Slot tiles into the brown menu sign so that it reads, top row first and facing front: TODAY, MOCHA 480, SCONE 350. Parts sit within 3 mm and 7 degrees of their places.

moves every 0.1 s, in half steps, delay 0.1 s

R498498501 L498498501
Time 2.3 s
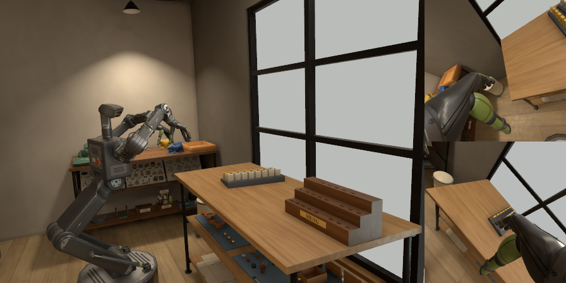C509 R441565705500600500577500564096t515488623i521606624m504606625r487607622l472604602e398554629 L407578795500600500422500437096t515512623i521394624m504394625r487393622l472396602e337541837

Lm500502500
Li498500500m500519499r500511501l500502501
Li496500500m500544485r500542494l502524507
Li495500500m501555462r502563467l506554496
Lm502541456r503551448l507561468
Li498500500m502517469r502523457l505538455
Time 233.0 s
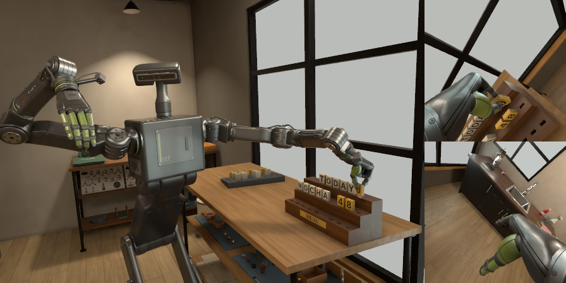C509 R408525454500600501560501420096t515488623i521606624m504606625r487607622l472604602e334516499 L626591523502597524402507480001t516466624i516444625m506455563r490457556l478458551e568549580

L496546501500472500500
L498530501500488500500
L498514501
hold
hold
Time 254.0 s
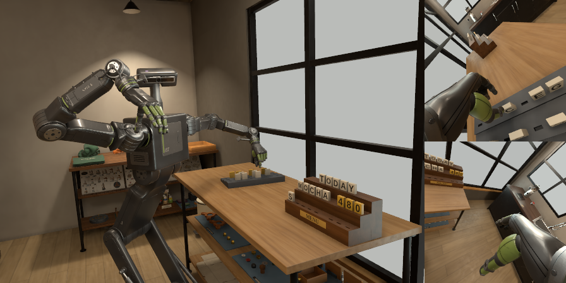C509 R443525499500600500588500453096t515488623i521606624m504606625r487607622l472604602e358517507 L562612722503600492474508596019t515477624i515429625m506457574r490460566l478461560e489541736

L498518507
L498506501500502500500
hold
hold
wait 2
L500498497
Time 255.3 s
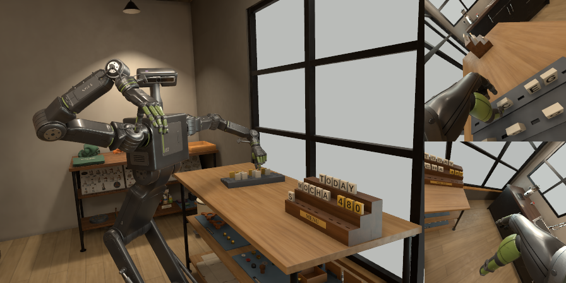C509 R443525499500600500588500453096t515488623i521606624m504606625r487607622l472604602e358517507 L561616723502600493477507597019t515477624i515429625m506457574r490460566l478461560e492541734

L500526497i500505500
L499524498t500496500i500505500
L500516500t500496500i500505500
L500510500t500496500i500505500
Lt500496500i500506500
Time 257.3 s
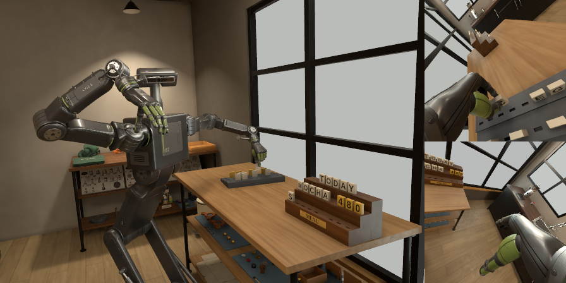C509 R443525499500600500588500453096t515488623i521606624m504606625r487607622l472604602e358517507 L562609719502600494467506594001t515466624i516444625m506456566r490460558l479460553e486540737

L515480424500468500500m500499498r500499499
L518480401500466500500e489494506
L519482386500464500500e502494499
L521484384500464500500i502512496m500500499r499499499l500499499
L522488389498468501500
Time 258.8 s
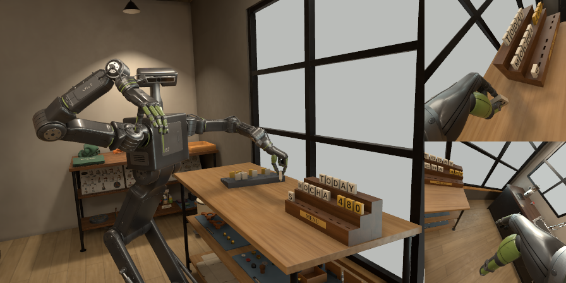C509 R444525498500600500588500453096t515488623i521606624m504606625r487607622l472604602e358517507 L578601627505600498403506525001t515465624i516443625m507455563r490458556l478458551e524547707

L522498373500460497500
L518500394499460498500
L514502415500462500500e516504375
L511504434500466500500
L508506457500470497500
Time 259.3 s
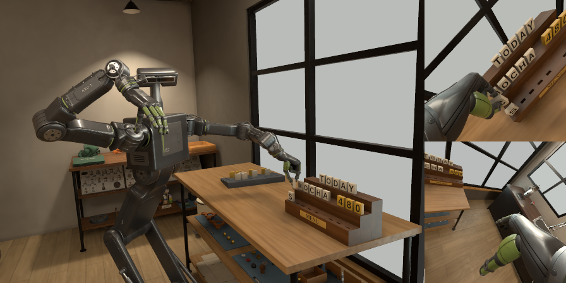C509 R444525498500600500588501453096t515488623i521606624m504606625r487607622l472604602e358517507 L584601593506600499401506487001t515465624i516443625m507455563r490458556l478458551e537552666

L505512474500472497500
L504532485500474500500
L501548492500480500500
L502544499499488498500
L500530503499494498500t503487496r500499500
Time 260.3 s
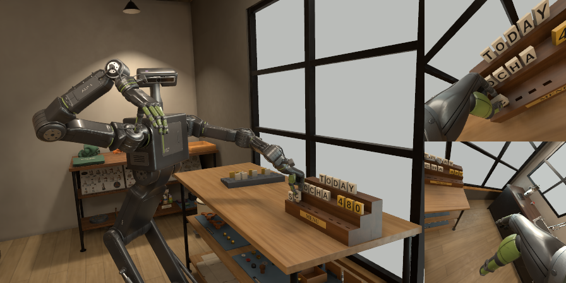C509 R443525498500600500588500453096t515488623i521606624m504606625r487607622l472604602e358517507 L585613585507600501409506460001t516465624i516443625m507455563r490457556l478458551e534558648

hold
L499498506
hold
L499498506
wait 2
L498498501500502500500
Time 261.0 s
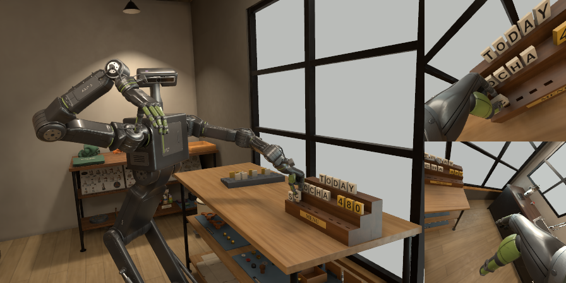C509 R444525498500600500588501453096t515488623i521606624m504606625r487607622l472604602e358517507 L585613586507600501409506460001t516465624i516443625m507455563r490457556l478458551e535558648

L497502502498508501500
L496506505498510501500
L498508504498506501500
L500510503
L500510503
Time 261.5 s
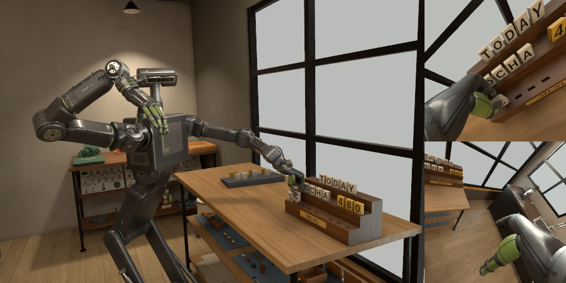C509 R444525498500600500588500453096t515488623i521606624m504606625r487607622l472604602e358517507 L585614586506600500406505465001t516465624i516443625m507455563r490457556l478458551e535559651

L498508501
L500508503
L500508503e499500498
L500504503e500496497
hold
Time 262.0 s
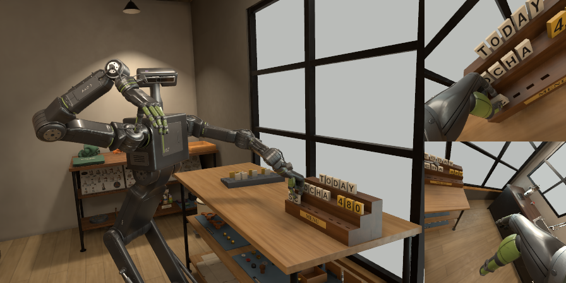C509 R443525498500600500588501453096t515488623i521606624m504606625r487607622l472604602e358517507 L585617586506600500406505465001t516465624i516443625m507455563r490457556l478458551e534560650

hold
L500498503500502500500t501490497i502510497
Lt500497499i500503499
L500498503500502500500t500501500i500499500
Lt500503500i499497500
Lt500503500i500497500
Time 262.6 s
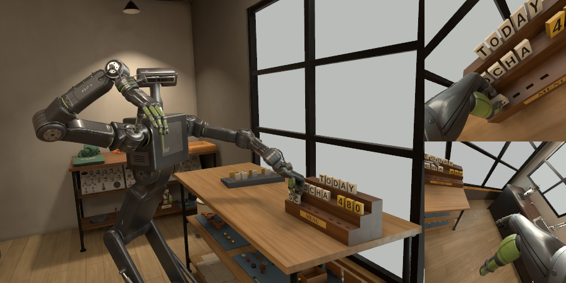C509 R444525498500600500588501453096t515488623i521606624m504606625r487607622l472604602e358517507 L585617586506600500406505466003t516466624i516442626m507455563r490457556l478458551e534559650

hold
Lt500501500i500497500m500500502r500501502l500501501
Lt499504500i499493500m500500504r500502504l501503503
L497488502500498500500t499507500i499490500m500501504r500501503l500501504
L495474504t499507500m500501507r500501506l501501503
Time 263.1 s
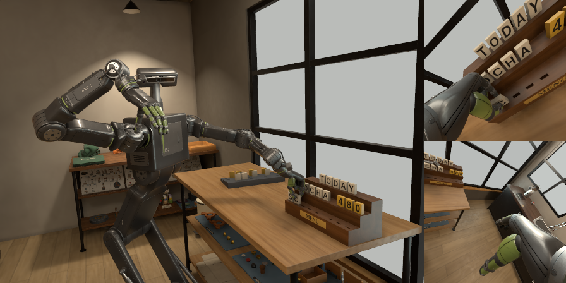C509 R444525498500600500588501453096t515488623i521606624m504606625r487607622l472604602e358517507 L585617586506600500406505467008t516470624i516437626m507455565r490458558l478460552e534559650

L496460505499504498500l501500505
L497454510499510498500m500499504r500501505
L497456520500518500500m500500502r500500502l500500504
L496462531501524502500m500500502r500500502
L492468546501528502500
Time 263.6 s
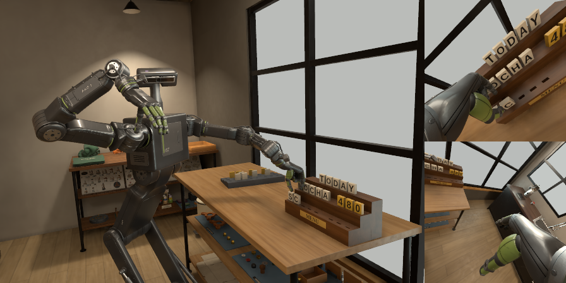C509 R443525498500600501588501453096t515488623i521606624m504606625r487607622l472604602e358517507 L584608588506600500404506473019t515476624i515429626m507456572r490460565l479461558e536555656

L490470563500530500500m500500502e502476589
L485474584500532500500
L480478603498534501500
L477482622498538501500
L473486638501540502500
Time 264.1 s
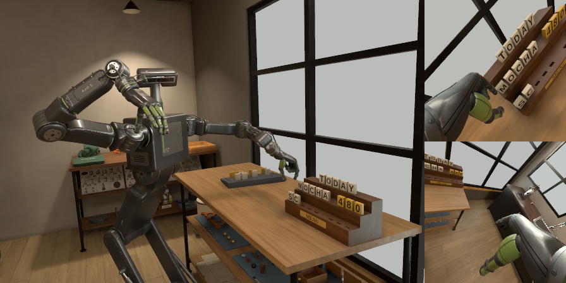C509 R444525498500600501588501453096t515488623i521606624m504606625r487607622l472604602e358517507 L581600607507600498400507502019t515477624i515429626m507457574r490460566l478461560e534550684

L471490652501540502500
L469492658498542501500
L470494660498542501500
L470498657498540501500
L474502642498538501500
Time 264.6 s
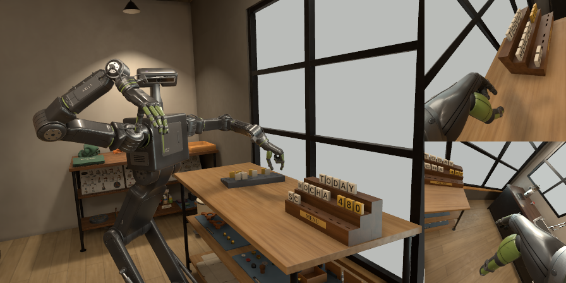C509 R444525498500600500588500453096t515488623i521606624m504606625r487607622l472604602e358517507 L574598648506600497409507541019t515477624i515429626m507457574r490460566l478461560e508542725

L479502626500534500500
L480504617500530500500e425480534
L479506616500530500500e440494523
L481506614500530500500e449510518
L477512620500532500500e462520513
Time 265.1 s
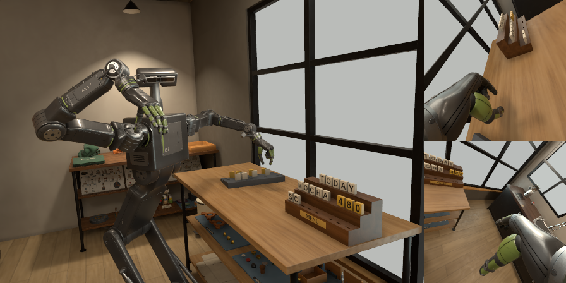C509 R443525498500600500588500453096t515488623i521606624m504606625r487607622l472604602e358517507 L567599684505600495426507567019t515477624i515429626m507457574r490460566l478461560e484535738

L476516631500536500500e474520509
L475520634500538500500e494518499
L478522624500538500500
L482526606502536499500
L486530585502532499500
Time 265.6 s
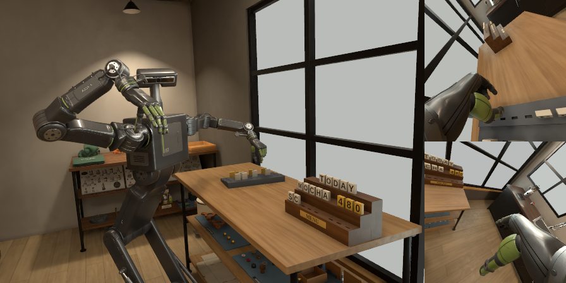C509 R443525499500600500588500453096t515488623i521606624m504606625r487607622l472604602e358517507 L561604719503600493451507587019t515477624i515429626m507457574r490460566l478461560e479540739

L488534564501528502500
L492538546501524502500
L496536531502520499500
L497532520502512499500
L498526511503506500500
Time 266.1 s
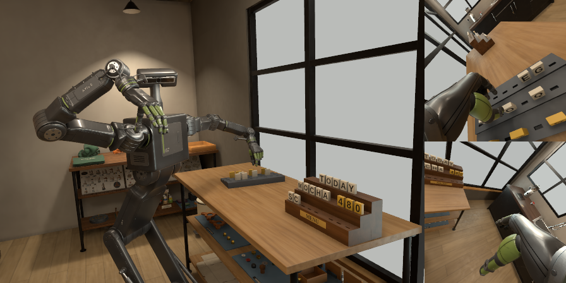C509 R443525499500600500588500453096t515488623i521606624m504606625r487607622l472604602e358517507 L558614736502600492475508596019t515477624i515429626m507457574r490460566l478461560e493542734

L499512506503502500500
hold
L499498498
hold
L498502497502500496500i500502499
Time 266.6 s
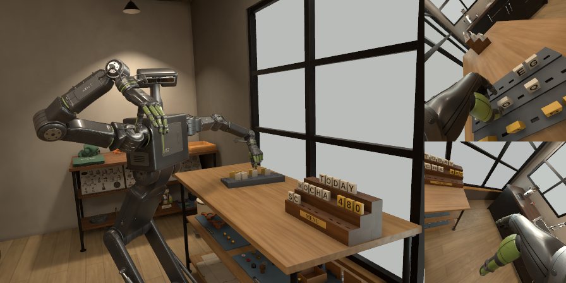C509 R443525499500600500588500453096t515488623i521606624m504606625r487607622l472604602e358517507 L558617738502600493477507597019t515477624i515429626m507457574r490460566l478461560e497542732

L498512494504500489500t501495500i501507499m500500499r500500499l501500499
L497522492505500484500t501500500i500501500m499500500r500501500l501500500
L496534495t501495499i501505499m500500499r500500499l500500499
L498534497t499500500i500499500m500500501r500500501l500500501
Lt500494499i500505499m500500499r500500499l500500499
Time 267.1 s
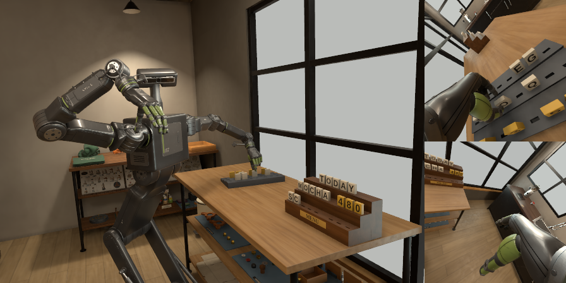C509 R443525499500600500588500453096t515488623i521606624m504606625r487607622l472604602e358517507 L557623737510599496478507597015t516474624i516433625m506457574r490460566l479461559e493542734

L503502498t501490498i501509498m500500497r500500497l500500497
Lt500500501i499499501m499500500r500500501l501500500
Lt500501501i500499501m500500501r500500501l500500501
L497498500t499506502i499494502m500500502r500500502
Ll500500501
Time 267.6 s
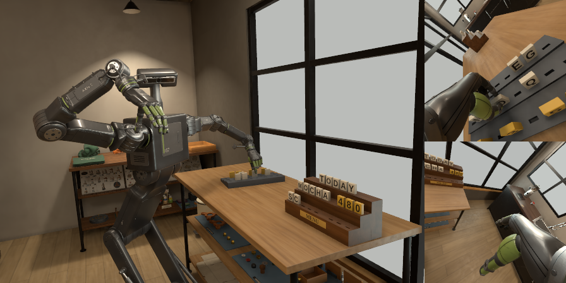C509 R443525499500600500588500453096t515488623i521606624m504606625r487607622l472604602e358517507 L558625737510599496478507597009t515470624i516436625m506457573r490460566l479461559e494543733

Li499498500
L499498496t500501500
hold
hold
hold
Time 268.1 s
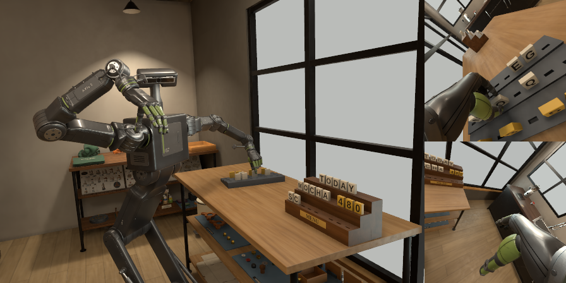C509 R443525499500600500588500453096t515488623i521606624m504606625r487607622l472604602e358517507 L558625737510599496478506597013t515473625i515434625m506457574r490460566l479461560e494543734

Lt500494500i500505500
hold
Lt500494500i501505500
Lt500495500i501505500
Lt500495500i501505500
Lt500495500i500505500
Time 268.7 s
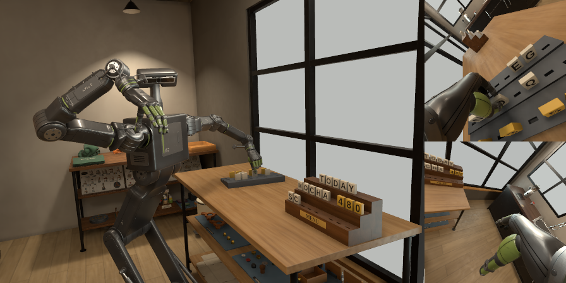C509 R443525499500600500588500453096t515488623i521606624m504606625r487607622l472604602e358517507 L558625737510599496478507597002t515466625i516440626m506457574r490460566l479461560e494543734

Lt500497499i500503499
Lt501492497i501508497m500500498r500500498l500500498
Lt501486495i502513495m500500497r500500497
Lt501485495i502513495m500500497l501500497
Lt501485495i502514495m500500497r500500497
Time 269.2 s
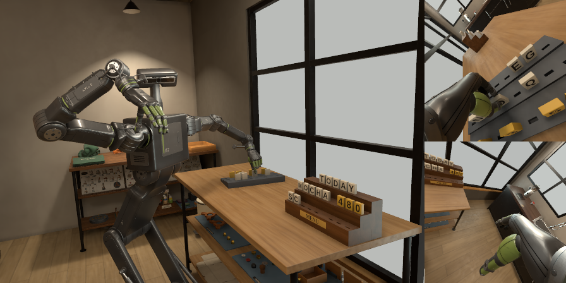C509 R443525499500600500588500453096t515488623i521606624m504606625r487607622l472604602e358517507 L558625737510599496478507597000t515464624i516442625m506456572r490460564l478461558e494543734

Lm500500497r500500497l501499498
Lt502485495m500500497l501499498
Lm500500497r500500497l500500498
Lm500500497l500500498
L500492497
L500476497m500500497r500499498l500499498
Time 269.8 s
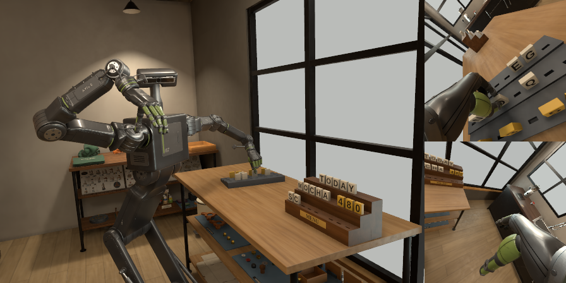C509 R443525499500600500588500453096t515488623i521606624m504606625r487607622l472604602e358517507 L558625737510599496478507597000t515464624i516442625m507456567r490460560l479460554e494543734

L499458496500498500500
L500438490500490500500
L502432483500484500500m500499498r500499499l500499499
L504450475500480500500
L507470462501478502500e461500512
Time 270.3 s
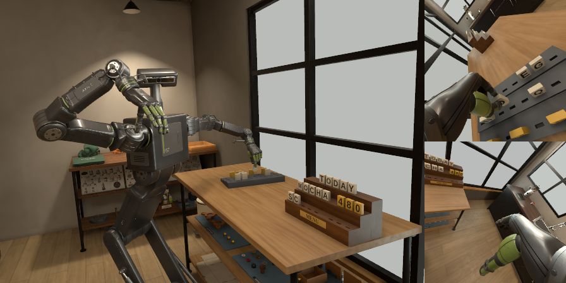C509 R443525499500600500588500453096t515488623i521606624m504606625r487607622l472604602e358517507 L558613735511599497471506596000t515464624i516442625m507456564r490459557l478459552e484542738

L512478446500476500500r499499499l500500499
L516480428499474498500
L517482410500472500500
L521482394500468500500
L524484379500468500500
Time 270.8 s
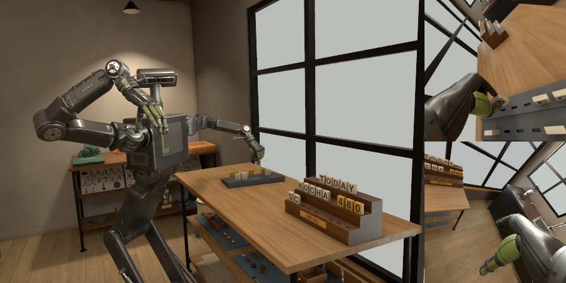C509 R443525499500600500588500453096t515488623i521606624m504606625r487607622l472604602e358517507 L561607719511599500449506586000t515464624i516442625m507455563r490458556l478458551e475540740

L525486374498468501500
L525488376498472501500
L524490385500474500500
L522492389500474500500
L522492386498472501500
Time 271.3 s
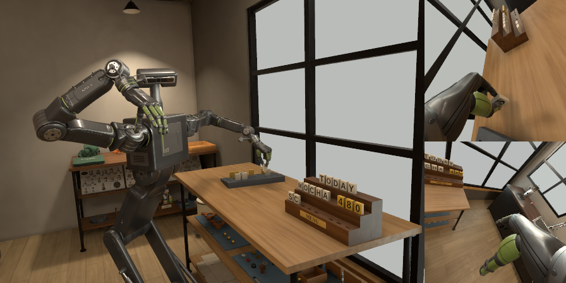C509 R443525498500600500588500453096t515488623i521606624m504606625r487607622l472604602e358517507 L567604686510599503428505569000t515464624i516442625m507455563r490458556l478458551e484534738

L525492384500470500500
L528492371502468499500
L532492353499464498500e617536422
L534492342499462498500e627534390
L536492341500460497500e624526365
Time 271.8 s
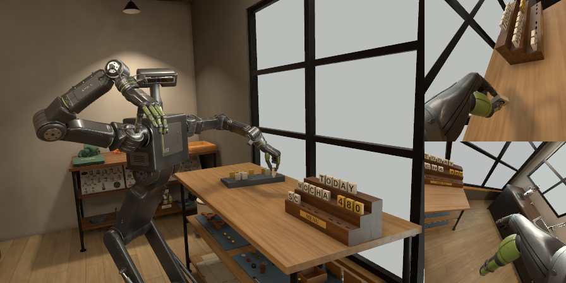C509 R443525499500600500588500453096t515488623i521606624m504606625r487607622l472604602e358517507 L574602650508600505411505546000t515464624i516442625m507455563r490458556l478458551e509543724

L533496340502460499500e610528343
L532494346502462499500e587524332
L528496357499464498500e561518334
L526498368499466498500
L522500383502466499500
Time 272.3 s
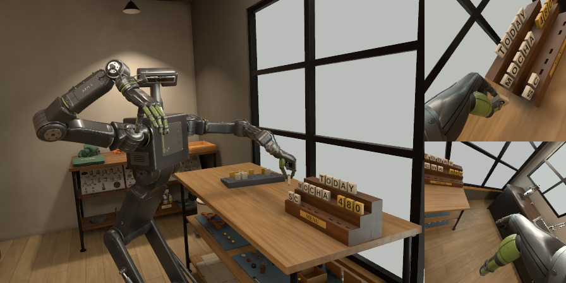C509 R444525498500600500588501453096t515488623i521606624m504606625r487607622l472604602e358517507 L583601607507600507401506511000t515464624i516442625m507455563r490458556l478458551e535549682

L517500400502468499500
L516502421499470498500
L514504439499470498500
L510506457499472498500
L507506470499476498500
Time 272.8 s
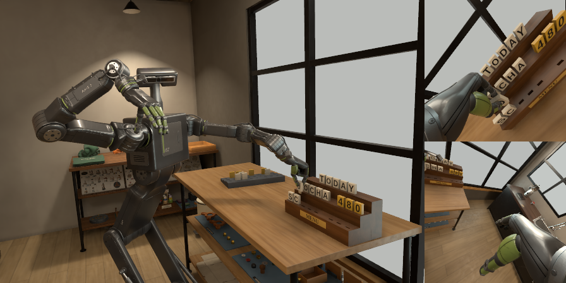C509 R443525498500600500588501453096t515488623i521606624m504606625r487607622l472604602e358517507 L588602581504600509402506481000t515464624i516442625m507455563r490458556l478458551e535551645

L504520482499478498500
L501542492499482498500
L500548497500488500500
L501536502500492500500
L500520503
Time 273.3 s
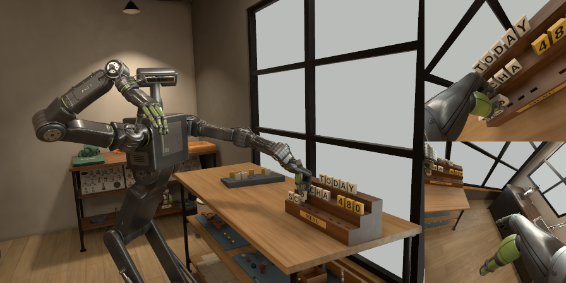C509 R443525498500600500588501453096t515488623i521606624m504606625r487607622l472604602e358517507 L589610575502600509407506462000t515464624i516442625m507455563r490458556l478458551e529555630

hold
hold
hold
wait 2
L499498506
hold
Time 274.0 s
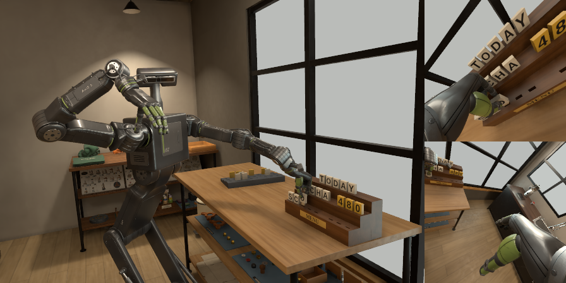C509 R443525498500600500588500453096t515488623i521606624m504606625r487607622l472604602e358517507 L589613575502600510408506461000t515464624i516442625m507455563r490458556l478458551e529556629

L499498506
hold
hold
hold
L497502502499502496500
L494506502500502493500e504500502
